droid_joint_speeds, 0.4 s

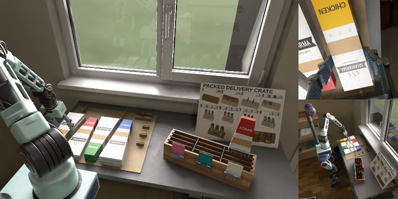R joints -63 45 -33 113 41 20 3, 462 266 66, 26 0 -97, 0 100 0, 75. Torso joints 382. Base. Camera -342 -384 846, 82 18 -55, 21 -98 -1

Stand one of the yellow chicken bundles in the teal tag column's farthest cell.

[0.33, -0.57, 0.02, 0.36, 0.29, 0.02, -0.25, 0.49, 0.000, 0.000, 0.000, 0.000]
